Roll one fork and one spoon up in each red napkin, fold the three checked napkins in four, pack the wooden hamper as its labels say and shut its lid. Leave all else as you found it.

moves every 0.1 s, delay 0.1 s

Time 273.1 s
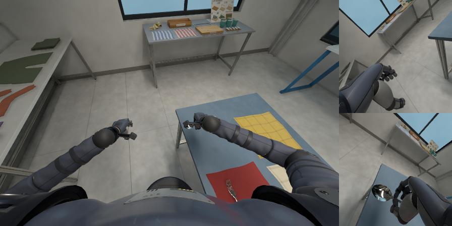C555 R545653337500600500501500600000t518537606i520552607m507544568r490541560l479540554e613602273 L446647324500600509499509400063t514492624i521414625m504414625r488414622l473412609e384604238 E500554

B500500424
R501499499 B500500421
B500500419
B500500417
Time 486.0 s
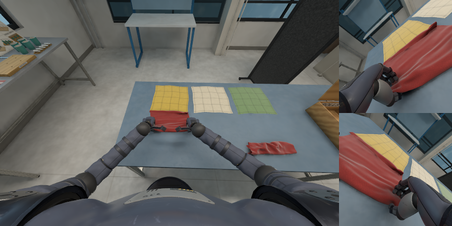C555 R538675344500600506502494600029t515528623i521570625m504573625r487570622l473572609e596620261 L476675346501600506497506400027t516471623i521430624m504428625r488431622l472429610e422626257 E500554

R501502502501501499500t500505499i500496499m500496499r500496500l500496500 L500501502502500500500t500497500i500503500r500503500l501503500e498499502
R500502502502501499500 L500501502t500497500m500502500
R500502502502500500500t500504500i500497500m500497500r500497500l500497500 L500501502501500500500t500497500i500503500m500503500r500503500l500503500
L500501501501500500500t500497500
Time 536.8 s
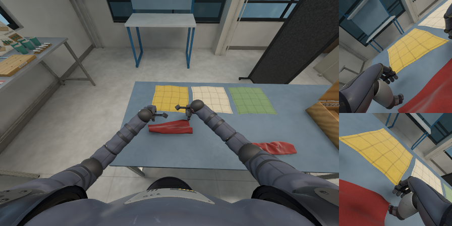C555 R538666362499599486502514599034t515523624i521571626m504571625r488572622l472574610e586615280 L478662360501600509498509400043t515482624i521424625m504424625r488424622l472421610e425623270 E500554

R501486484506500500500t500495500i500505500m500505500r500505500l500505500e516502487 L496494484497500500500
R501487480506500500500t500497500i500503500m500503500r500503500l500503500 L497496483t500503500i500497500m500497500r500497500l500497500
R501492479505500500500t500495500i500505500m500505500r500505500l500505499 L498498485498500501500
R500497480504500500500i500503500m500503500r500503500l500503499 L498499486t500503500i500497500m500497500r500497500l500497500
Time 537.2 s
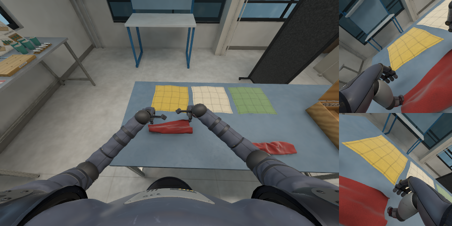C555 R538660356500600496502504600044t515518624i521576626m504576625r487577622l472579610e592616274 L476660354500600506498506400050t515485624i521421625m504421625r488421622l472418610e422623267 E500554

R499500481503500500500t500496500i500504500m500504500r500504500l500504500 L498501488499500500500i500498500m500498500
R499501482503500500500t500497500 L498502488t500502500i500498500m500498500r500498500
R499502482503500500500t500497500i500503500m500503500r500503500l500502500 L498502489499500500500
R500502483502500500500t500497500r500503500l500502500 L499502490t500502500i500499500m500499500r500498500l501499500
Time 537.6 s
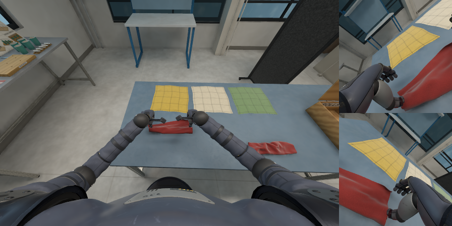C555 R538660348500600501503499600052t515513624i521581626m504581625r487581622l472584609e595618267 L476660348500600505498505400055t514488624i521418625m504418625r488418622l472416610e420624263 E500554

R500502486502500500500i500502500m500502500r500502500 L499503491i500499500m500499500
R500502489 L500503492499500500500
R499502493 L500502496
hold
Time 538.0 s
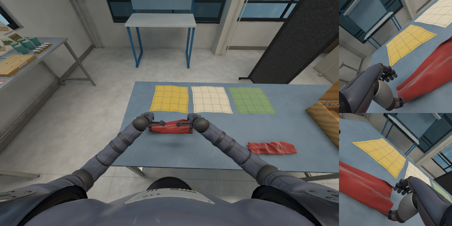C555 R538661342500600503503497600057t514511624i521583626m504583625r487583622l472586609e597619261 L475661345500600504498504400057t514489624i521418625m504417625r488416622l473415610e419624260 E500554

R500500500
L500500500
R500500499t501499500r500501500 Li500499500m500499500l500499500
R500503499 L500503499
R500506498t500499500i500501500m500501500r500501500l500501500 L499506498t501501500i500499500m500499500r500499500
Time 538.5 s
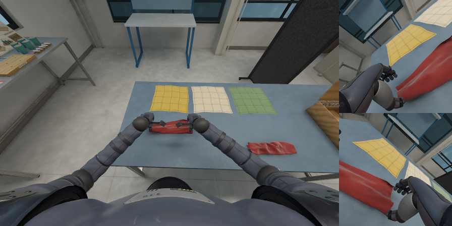C555 R538661342500600503503497600057t515511624i521583626m504583625r487584622l472586609e597619261 L475661345500600503498503400057t514489624i521417625m504417625r488416622l473414610e419624260 E500554

R500509497t500499500 L500509497
R500511497t500499500i500501500m500501500r500501500 L500511498i500499500m500499500r500499500l500499500
R500512498i500501500m500501500 L500512498499500500500
R500512499 L500512499e498499500
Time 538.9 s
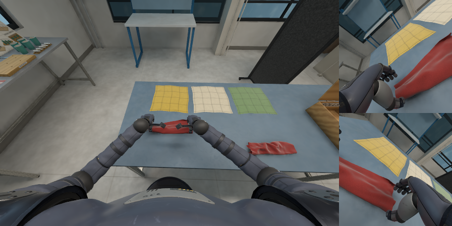C555 R538665341500600503503497600059t515510624i521584626m504584625r487584622l472587609e597620259 L475665344500600503498503400059t515490624i521416625m504416625r488416622l473413610e419625258 E500554

R500513499 L500513499
R500513499 L500512500
R500512499 L500512500
R500511500 L500511500
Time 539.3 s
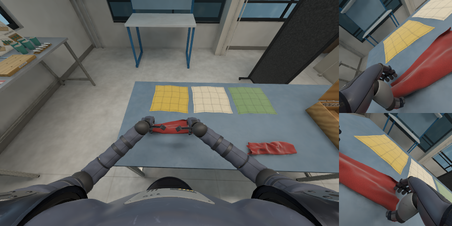C555 R538670340500600503503497600060t515510624i521584626m504584625r487585622l472587609e596621258 L475671343500600502498502400059t515490624i521416625m504416625r488415622l473413610e419625258 E500554

R500510500e499500502 L500510500
R500508500 L500508500
hold
R500502500 L500502499
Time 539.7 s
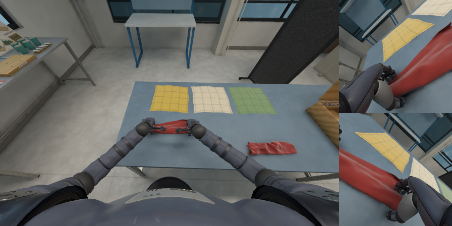C555 R538674340500600503503497600061t515509624i521584626m504584625r487585622l472587609e596621258 L475675344500600503498503400060t515490624i521416625m504416625r488415622l473413610e420625257 E500554

Lt500501501
hold
hold
Rt500503500i500499500m500499500r500494500l501494500 Lt500498500i500501500r500502500l500503500
Rt501507500i500497500m500498500 L500503500t500493500i500504500m500502500r500505500l500506500
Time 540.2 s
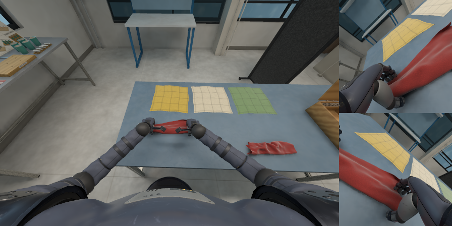C555 R538674341500600503502497600061t515509624i521584626m504584625r487585622l472586609e596621258 L475675344500600502498502400059t515490625i521416625m504416625r488415622l473413610e420625258 E500554

R501502501t501511500i500495500m500497500l500496500 Lt501490499i500505500
Rt501508500r500498500l500499500 L499502501501500500500t501492499m500502500r500504500l500503499
Rt501510499i500495499m500496499r500497500l500498500 L499502502t501490499i500504500m500503500r500504500l500503500
Rt500507499r500496500l500496500 Lt500491500i500505500m500504500r500504500l500504500
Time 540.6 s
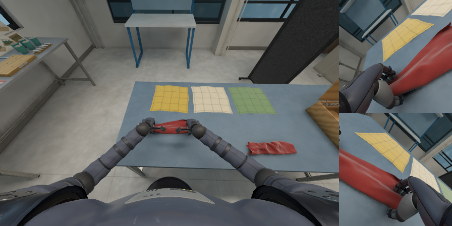C555 R538674341499600503502497600051t515515624i521579626m504581625r487579622l473580609e596621259 L475675344500600503498503400049t515483624i521421625m504418625r488421622l473420609e420625258 E500554

R501502502501500499500t500509499i500496500m500496500r500496500l500496500 L500502502t500492500i500505500m500504500r500504500
Rt500507499i500496500m500496500r500496500l500496500 L500502502501500500500t500492499i500505499m500505499r500504500l500504500
R500502501t500507499i500496500m500496500r500496500l500497500 Lt500493499i500505500m500505500r500505500l500504500
R500502501501500500500t500506500i500496500m500496500r500496500l500496500 Lt500494499i500504500m500504500r500504500l500504500
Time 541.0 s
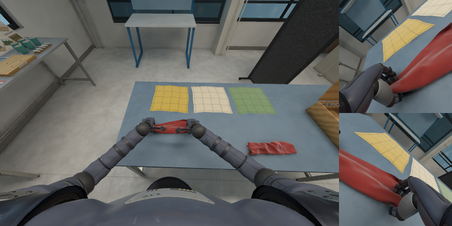C555 R538675341500600504502496600036t516524623i521574625m504576625r487574622l473575609e595621259 L475675344500600504497504400035t515475623i521427625m504423625r488426622l473424609e420625258 E500554

Rt500505500i500496500m500496500r500497500 L499502501501500500500t500495499i500503500m500504500r500504500l500504500
R501501501t500505500i500496500m500496500r500497500l500497500 Lt500495500i500503500m500504500r500503500l500504500
R501502502501500500500t500505500i500496500m500496500r500496500l500496500 L500501501501500500500t500496500i500503500r500503500
Rt500505499i500496500m500496500r500496500l500496500 Lt500496500i500503500m500503500r500503500l500503500
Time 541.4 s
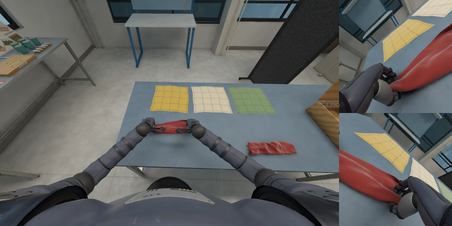C555 R538675342500600505502495600026t516529623i521569625m504571625r487569622l472571609e595621258 L475675345500600504497504400025t515470623i521431625m504429625r488431622l472429609e420625258 E500554

R500502501501501500500t500505499i500496499m500496500r500496500l500496500 L500502501501500500500t500496499i500504499m500503499r500504500l500503500
R501502501502501500500t500505499i500497499m500497500r500496500l500496500 L500502501502500500500t500496499m500503499l500503500
Ri500497500m500498500 L500501501i500503500m500503500r500503500l500503500
R501501501t500503500m500498500r500498500l500498500 L500501501
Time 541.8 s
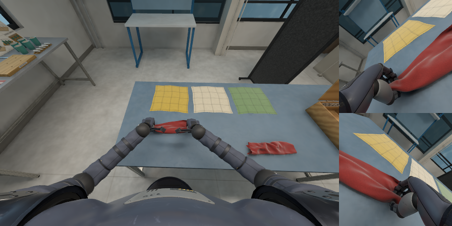C555 R538675342500600507503493600017t516534622i521565624m504567625r487564622l472566609e595622258 L475675345501600506497506400017t516466622i521436624m504432624r488435622l472433609e420626257 E500554

Rt500503500i500498500m500498500r500498500l500498500 Lt500498500l500502500
Ri500498500m500498500r500498500l500498500 Lt500497500i500502500m500502500r500502500l500502500
R500501501t500503499i500497499m500497499r500498500l500497500
R500501502t500503499r500498500 L500500501t500498500i500502499m500502500r500502500l500502500
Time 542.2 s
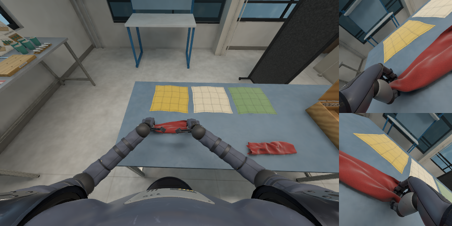C555 R538675342500600507503493600012t516536622i521562625m504564625r487561622l472563609e595622257 L475675345501600507497507400012t516463622i521438625m504435624r488438622l472436609e420626257 E500554

Rm500498500r500498500 Lt500498500i500502499m500502500r500502500l500502500
L500500502
R500500501 Lt500498500i500501500
Rt500502500i500498500 Li500501500m500501500r500501500l500501500
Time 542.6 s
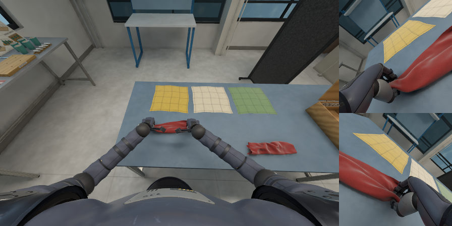C555 R538675342500600507503493600009t516537622i521561624m504562624r487559622l472562609e595622258 L475675345501600507497507400008t516461622i521440624m504437624r488440622l472438609e420626257 E500554

Rl500499500 Li500501500r500502500
Rt500502500m500499500r500499500 Lt500498500i500502500m500502500l500502500
Rt500503500i500498500l500498500
Rm500498500r500499500 Lm500502500r500501500
Rt500503499i499497500r500499500 Lt500498499i500502500r500502500l501502500
Rt500504499m500498500r500498500l501499500 Lm500502500
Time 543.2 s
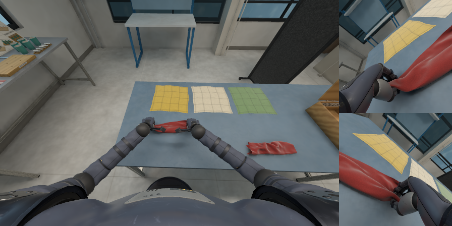C555 R538675342500600507503493600007t516539623i521560625m504561625r487558622l472559609e595622258 L475675345501600507497507400003t516459622i521442624m504439624r488442622l472440609e420626257 E500554

Ri500496499m500498500l500498500
Rr500498500 Lt500498500
Rt500503499m500498499 Li500502500r500501500
Ri500497499 Ll500501500
Rr500499500 Lt500497499i500503499m500502499r500501500
Rm500499500 Lt500496499m500502500r500501500l500502500
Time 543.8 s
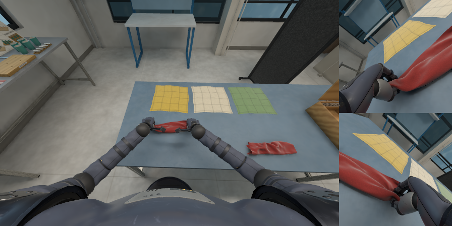C555 R538675342500600507503493600003t516541622i521558624m504559624r487556622l472558609e595622258 L475675345501600507497507400002t516459622i521443625m504440625r488444622l473442609e420626257 E500554

Lr500501500
hold
Li500503499r500501500
Lm500502499
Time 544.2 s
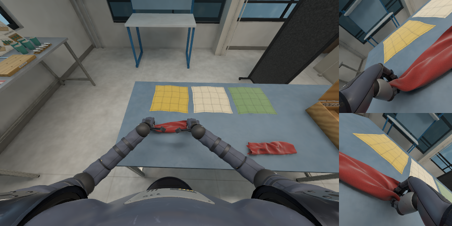C555 R538675342500600507503493600003t516541622i521558624m504558624r487555622l472558609e595622258 L475675345501600507497507400001t516458623i521443624m504441625r488445622l473444609e420626257 E500554

Rt501505499i499496499m500498500 Lt500494498i499505499
Rt501510496i499493498m500497499 Lt501489496i499508498m500504499
R500500500t501511496l501499500 Lt501488495
R501496499501500500500t501511496i500492498m500496499r500499500 L499497498501500500500t501487495i500508497r500501500l500501500
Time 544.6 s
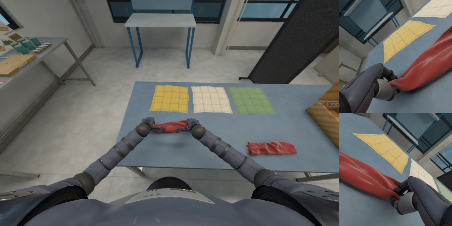C555 R538675342500600507503493600001t516542622i521558625m504558625r487555622l472557609e595622258 L475675345501600507497507400000t516458623i521443625m504443625r488446622l473444609e420626257 E500554

R501492498502500500500i500492497 L499493497502500500500i500509497m500504498
R501489497503500499500t501511496i500491497r500499500l500499500 L499489495503500500500l500501500
R501487496503500500500m500496498r500499500l500498500 L499487494503500500500t501487495r500501500
R501486495503500500500 L499486493503500500500
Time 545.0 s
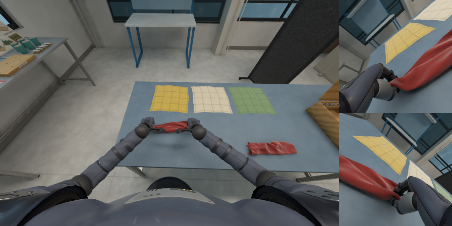C555 R538671341501599510503490599000t516543622i521558625m504558625r487554622l473556609e596621256 L475671344501600510497510401000t516458623i522443625m504443624r488447622l473445609e419626255 E500554

R500486494503500500500i499491497 L499486492503500501500l500501500
R500486493504500500500 L499486491504500501500
R500486492504500500500 L499486490504500500500
R500486490503500500500 L499486489503500500500
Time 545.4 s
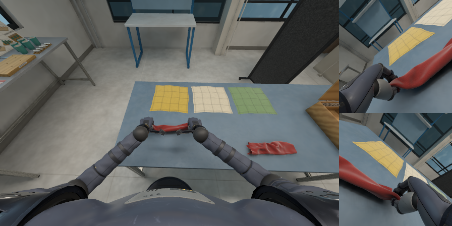C555 R538665339500599515503485599000t516543622i521558625m504557625r488553622l473555609e598621253 L475666340500599515497515401000t516457623i522443625m504443624r488447622l472446609e417625251 E500554

R500486489503500500500 L500486488503500500500
R500488488503500500500 L500488488503500500500
R500489487503500499500e507497492 L500489488503500500500
R500490487503500499500e507497493 L499490488503500500500
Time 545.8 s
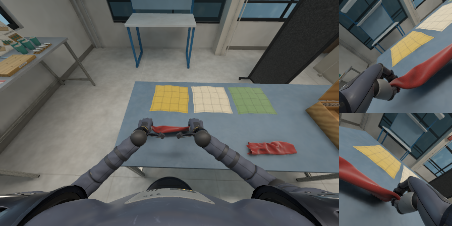C555 R538660334500598520503480598000t516543622i521558625m504557625r488553622l473555609e600621250 L474660336500598520497520402000t516457623i522443625m504443624r488448622l473446609e415625247 E500554

R500492488503500500500 L499491488503500500500
R500493489 L500493489502500500500
R500494491502500500500 L500494491502500500500e495498494
R500497495 L500497495
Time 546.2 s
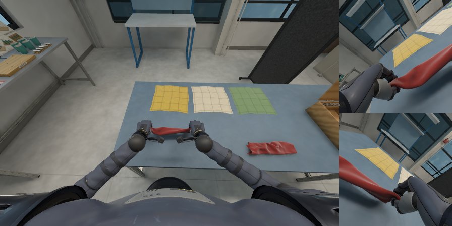C555 R538656330501597523503477597000t516543622i521558625m504557625r488553622l473555609e602620246 L474656331500597523497523403000t516457623i522443625m504443624r488448622l473446609e413625242 E500554

R500500498
R500503501 L500503501
R500506503499500500500 L500506503499500500500
R500508505498500500500 L500508504498500500500
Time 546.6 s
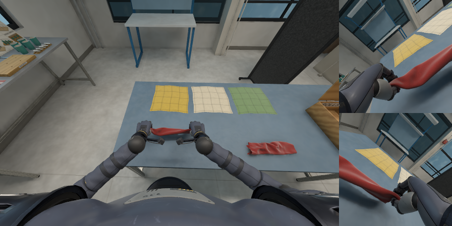C555 R538657329501597524503476597000t516543622i521558625m504557625r488553622l473555609e603620245 L474657330500597524497524403000t516457623i522443625m504443624r488448622l473446609e412625242 E500554

R501510505498500500500 L500509505498500500500
R501510506498500500500 L500510506498500500500
R500510507498500500500 L500510507498500500500
R500510509497500500500 L500511509497500500500
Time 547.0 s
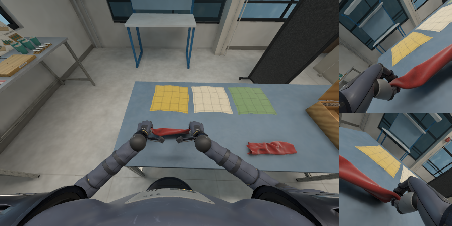C555 R538661331501598521503479598000t516543622i521558625m504557625r488553622l473555609e602620246 L474661333500598521497521402000t516457623i522443625m504443624r488448622l473446609e413625243 E500554

R500511510496500500500 L500511511496500500500
R500510512495500500500 L500510512495500500500
R500510512495500500500 L500509512495500500500
R501509512496500500500 L500509511495500500500
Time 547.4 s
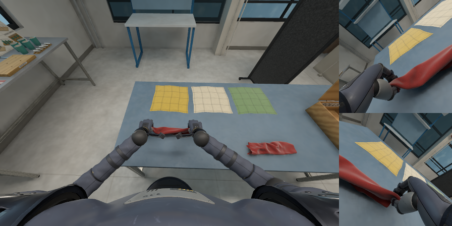C555 R538666336501599515503485599000t516543622i521558625m504557625r488553622l473555609e599621250 L474666337500599515497515401000t516457623i522443625m504443624r488448622l473446609e416625248 E500554

R501509511496500501500 L500509511496500500500
R500508511496500500500 L500508511496500500500
R500508511496500500500r500499500 L500507511496500500500
R499507510497500500500 L501507511497500500500
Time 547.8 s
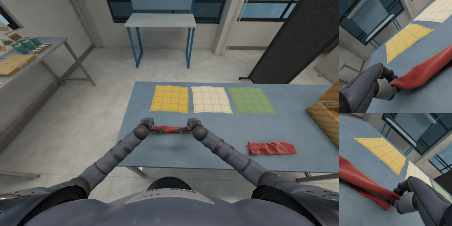C555 R538669340500600509503491600000t516543622i521558625m504557625r488553622l473555609e597621255 L475669341500600509497509400000t516457623i522443625m504443624r488448622l473446609e418625253 E500554

R499506509497500500500 L501507510497500500500
R499505508497500500500 L501505508
R500505507498500500500 L501504506498500500500
L501502504
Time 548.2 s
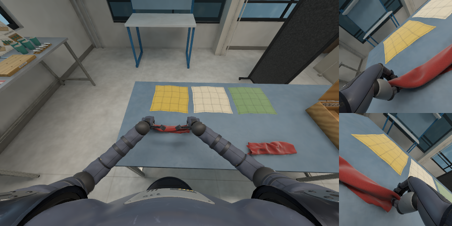C555 R538672344501600504503496600000t516543622i521558625m504557625r488552622l473555609e595621259 L475672345500600505497505400000t516457623i522443625m504443624r488448622l473446609e420625258 E500554

hold
R500499500
hold
hold
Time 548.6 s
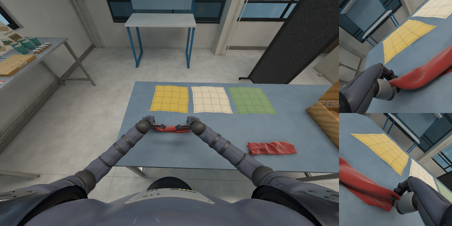C555 R538673345500600504503496600000t516543622i521558625m504557625r488552622l473555609e594621260 L475673346500600503497503400000t516457623i522443625m504443624r488448622l473446609e421625259 E500554

hold
hold
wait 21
R500499498503500500500 L500499498503500500500
R500497496506500500500e506500492 L500498497507500500500
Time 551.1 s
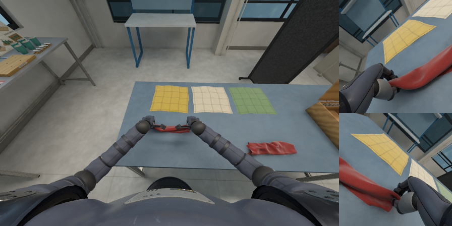C555 R538673345500600504503496600000t516543622i521558625m504557625r488552622l473555609e594621260 L475673346500600503497503400000t516457623i522443625m504443624r488448622l473446609e421625259 E500554

R499497493509500500500 L500497495510500500500e494501487
R500497491511500500500 L500497495511500499500
R500499491512500500500 L500498495512500499500
R500500491513500500500 L499500495512500500500
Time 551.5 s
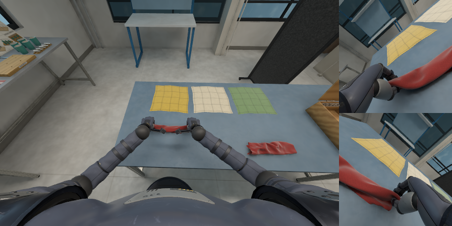C555 R538672343500599514503486599000t516543622i521558625m504557625r488552622l473555609e596622255 L475672345500599514497514401000t516457623i522443625m504443624r488448622l473446609e419626254 E500554

R500502491513500500500 L500502495512500500500
R500503491512500500500 L500503495512500500500
R500504492510500500500 L500504495510500500500
R500504493508500499500 L500504496508500500500
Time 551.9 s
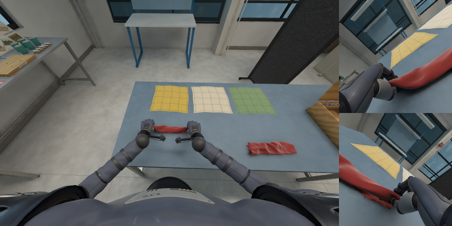C555 R538672340501594534503466594000t516543622i521558625m504557625r488552622l473555609e596624245 L475672344501594533497533406000t516457623i522443625m504443624r488448622l473446609e419627245 E500554

R499503496 L500503498505500500500
R499501499501500500500
R500500500 L500500500
hold
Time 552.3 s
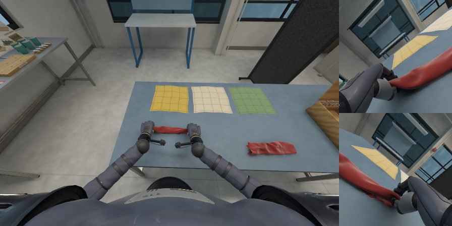C555 R538673338501591541503459591000t516543622i521558625m504557625r488552622l473555609e595624241 L475673343501591541497541409000t516457623i522443625m504443624r488448622l473446609e421628241 E500554

hold
R500499500498500500500 L500499499497500500500
R500499499495500500500t501505498i500494498m501498499r500503500l500503500 L500499499495500500500t500494498i499506498m500501500r500498500l500497500
R500499499493500500500t500494501i500502499m500504500r500509500l499509500 L500499499494500500500t499506500i499498499m500495500r500491500l500493500
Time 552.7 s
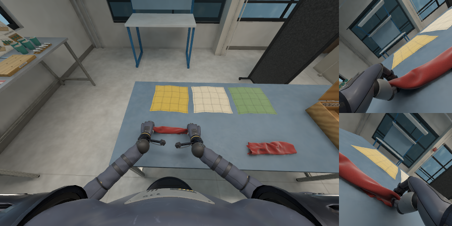C555 R538673338501592540503460592000t516543622i521558625m504557625r488552622l473555609e595624242 L475673343501592539497539408000t516457623i522443625m504443624r488448622l473446609e420628241 E500554

R500499499493500500500t499489502i500504500m500505500r500509500l500506500 L500499499493500500500t499510502i500496500m500496501
R500499498493500500500t499481502i500513501m500512501r500509500l498513500 L500499499493500500500t499519501i500487500m500488500r500487500l500490500
R500499498494500500500t499491502i500506501m500504501l500506500 L500499499493500500500t500509502i500494501m500496501r500495500l500493500
R500499499494500500500t500489500i500510500m500509500r500511500l500510500 L500498499493500500500t500511500i500490500m500491500r500490500l500488500
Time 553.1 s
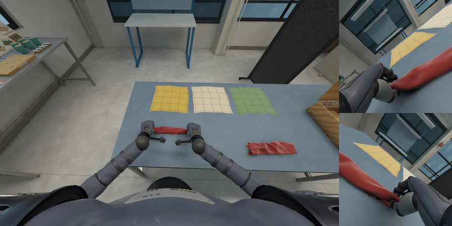C555 R538672337501595531503469595011t515535623i521561625m504562625r488561622l472562609e596624244 L475673342501595531497531405010t515465624i521440625m504439625r488439622l472439609e419627244 E500554

R500499499493500500500t500497500i500502500m500502500r500506500l501504500 L500499498493500500500t500503500i500497500m500497500r500496500l500494500
R500499499493500500500t500490500i500510500m500510500r500511500l501511500e504497511 L500499499494500500500t500510500i500490500m500489500r500489500l500488500
R500498499494500501500t500497500i500502500m500503500r500503500l501503500 L500498499494500500500t500503500i500498500m500497500r500497500l500497500
R501494499495500500500t500491500i500509500m500509500r500509500l500509499 L499494499495500500500t500509500i500491500m500491500r500491500l500491500
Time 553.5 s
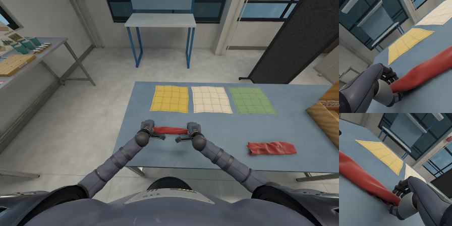C555 R538672336501598521503479598035t515522624i521572626m504571625r487572622l472574610e597623248 L475672341501598521497521402034t515478624i521428625m504428625r488428622l472426610e419627248 E500554

R502489499496500500500t500498500i500502500m500502500r500502500l500502499 L497489500496500500500t500503500i500498500m500498500r500498500l500498500
R503486499496500500500t500493500i500506500m500506500r500507500l500507500 L496485500496500500500t500507500i500493500m500494500r500493500l500493499
R505484500496500500500i500504500m500504500r500504500l500504500 L495483499495500500500i500496500
R506483500496500500500 L494483498e491495508
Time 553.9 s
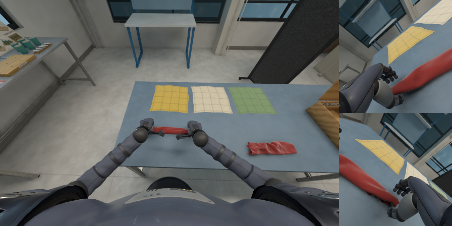C555 R538668335500599514503486599048t515516624i521578626m504578625r487579622l472581609e599621250 L474668341501599514497514401048t515485624i521422625m504422625r488421622l472419609e417626251 E500554

R507483498497500500500 L493482498498500500500
R509482497 L491482496498500500500
R510481497499500500500t501500500i500499500 L490482494r500501500l500501500
R511483496 L489483493
